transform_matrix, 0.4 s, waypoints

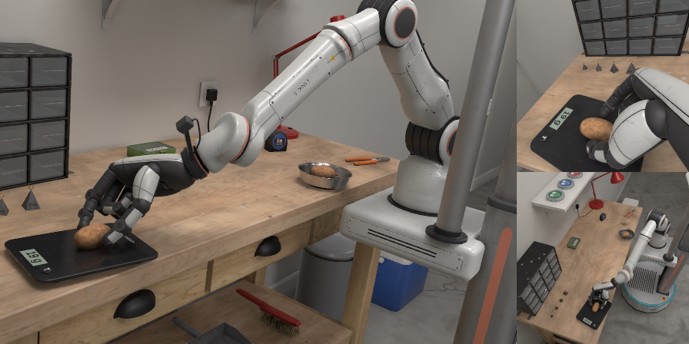R 363 754 49, 2 67 -74, 100 -2 0, 30, tips 22 31 177, 22 102 178, 9 63 93, -14 59 83, -31 58 76. Camera -405 1377 473, 55 -78 -28, -79 -60 12
matrix: 0.013 1.000 0.018 0.363 0.738 -0.021 0.675 0.754 0.675 0.004 -0.738 0.049; gripper: 0.030; thumb: 0.022 0.031 0.177; index: 0.022 0.102 0.178; middle: 0.009 0.063 0.093; ring: -0.014 0.059 0.083; little: -0.031 0.058 0.076

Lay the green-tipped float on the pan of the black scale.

matrix: 0.014 1.000 0.017 0.363 0.740 -0.022 0.672 0.725 0.673 0.003 -0.740 0.103; gripper: 0.052; thumb: 0.022 0.016 0.177; index: 0.022 0.117 0.178; middle: 0.009 0.062 0.105; ring: -0.014 0.057 0.093; little: -0.030 0.055 0.082
